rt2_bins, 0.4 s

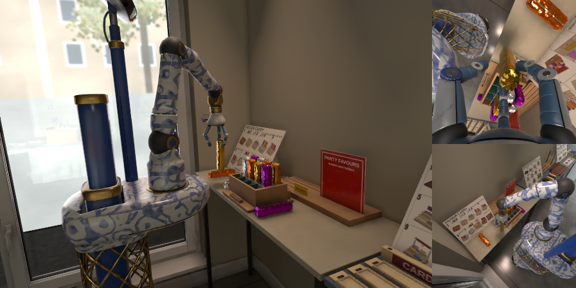R 361 219 230, 1 1 -100, 100 -6 0, 54, tips 0 -39 147, 28 16 148, -30 16 148. Base. Camera -108 -944 449, 36 92 -18, 93 -38 -5

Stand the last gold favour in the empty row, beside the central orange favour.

0 127 58 137 128 128 134 184 128 128 128 128 128 128 128 128 128 128 128 128
